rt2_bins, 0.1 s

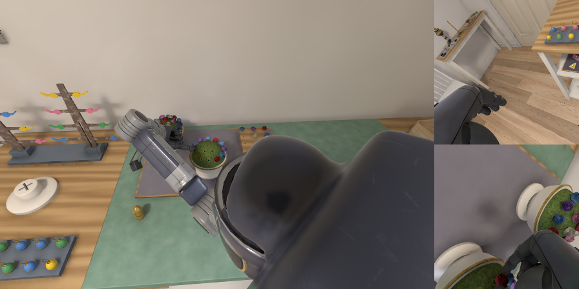R 423 -482 124, -65 -57 -51, 75 -36 -55, 6, tips 15 32 124, 15 62 125, 7 44 71, -10 41 62, -22 40 57. L 422 443 294, 0 0 -100, -100 0 0, 96, tips 15 12 123, 21 -106 124, 4 -106 125, -13 -107 122, -28 -104 102. Base. Head -60 43. Camera 74 -71 638, 36 -63 -68, -87 -50 0

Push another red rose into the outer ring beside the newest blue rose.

0 126 127 127 128 128 128 249 128 128 128 128 128 128 128 128 128 128 128 128 128 128 128 128 128 128 128 128 128 0 128 128 128 128 128 128 128 128 128 128 128 128 128 128 128 128 128 128 128 128
